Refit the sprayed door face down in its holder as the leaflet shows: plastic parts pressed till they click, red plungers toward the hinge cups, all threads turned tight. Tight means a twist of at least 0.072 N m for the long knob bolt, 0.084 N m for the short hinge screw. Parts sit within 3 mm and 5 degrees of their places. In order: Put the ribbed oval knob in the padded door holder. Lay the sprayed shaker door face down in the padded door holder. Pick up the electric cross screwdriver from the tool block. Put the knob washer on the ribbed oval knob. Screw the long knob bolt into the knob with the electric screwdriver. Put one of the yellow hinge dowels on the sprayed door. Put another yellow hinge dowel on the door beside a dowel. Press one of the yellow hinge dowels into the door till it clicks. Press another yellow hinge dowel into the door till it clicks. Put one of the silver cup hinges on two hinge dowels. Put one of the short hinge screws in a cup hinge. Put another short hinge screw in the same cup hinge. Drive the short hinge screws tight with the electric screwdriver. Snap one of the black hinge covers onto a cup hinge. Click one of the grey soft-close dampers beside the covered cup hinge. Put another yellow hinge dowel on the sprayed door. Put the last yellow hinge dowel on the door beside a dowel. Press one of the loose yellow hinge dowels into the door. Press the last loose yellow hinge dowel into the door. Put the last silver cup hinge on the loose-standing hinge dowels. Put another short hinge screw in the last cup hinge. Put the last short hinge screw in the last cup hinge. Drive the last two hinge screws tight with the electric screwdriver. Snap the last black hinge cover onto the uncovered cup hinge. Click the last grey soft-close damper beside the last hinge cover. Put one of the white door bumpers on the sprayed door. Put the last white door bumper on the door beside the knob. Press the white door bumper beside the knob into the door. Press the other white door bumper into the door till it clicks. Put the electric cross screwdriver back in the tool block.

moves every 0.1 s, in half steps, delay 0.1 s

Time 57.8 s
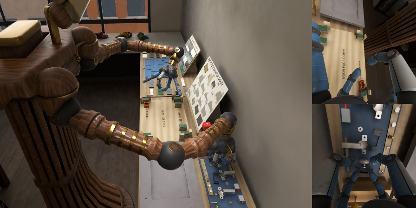C535 R588759480499600500422500562056t500462679i539500679m499538679r462500679e512674408 L507714595457571444457429443031t500525663i646500658m500475663r354500658e435661662

hold
hold
hold
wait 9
R496516495
R496534495500498500500
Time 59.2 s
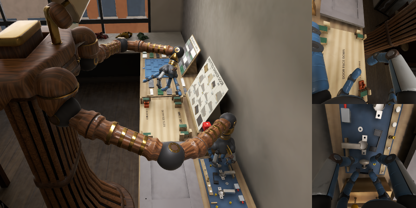C535 R588760480500600500422500562056t500462679i539500679m499538679r462500679e512674408 L507714595457571444458429443031t500525663i646500658m500475663r354500658e435661662

R497536497
R497526497
R497522497
R497520499
R497512499
